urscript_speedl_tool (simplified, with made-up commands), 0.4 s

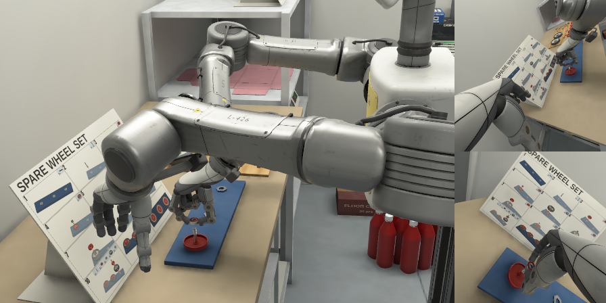R -95 633 1038, -2 100 0, -98 -2 21, 8, tips 17 34 122, 18 67 123, 7 48 69, -11 46 61. L -167 477 727, 0 100 0, 55 0 -83, 104, tips 9 10 133, 25 -112 135, 6 -113 135, -11 -113 131. Base. Camera 708, -1 41 91, 100 4 0

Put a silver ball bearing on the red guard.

right: speedl(in_tool([0.002, -0.002, 0.039, -0.01, -0.04, 0.00]), a=5)
right: rq_move(255)
right: set_thumb([0.000, 0.000, 0.000])
right: set_index([0.000, 0.000, 0.000])
right: set_middle([0.000, 0.000, 0.000])
right: set_ring([0.000, 0.000, 0.000])
left: speedl(in_tool([0.000, 0.000, 0.000, 0.00, 0.00, 0.00]), a=5)
left: rq_move(0)
left: set_thumb([0.000, 0.000, 0.000])
left: set_index([0.000, 0.000, 0.000])
left: set_middle([0.000, 0.000, 0.000])
left: set_ring([0.000, 0.000, 0.000])
set_base([0.000, 0.000, 0.000])
